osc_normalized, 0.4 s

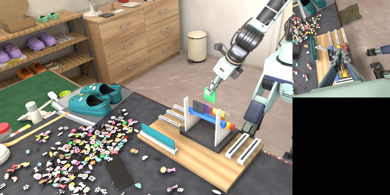R 489 -148 223, 1 -49 -87, -100 -2 0, 4. Base. Camera 1229 339 771, -53 -65 -54, -72 68 -11

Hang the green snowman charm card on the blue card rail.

[0.313, 0.308, -0.049, 0.000, 0.000, 0.000, 1.00, 0.000, 0.000, 0.000]
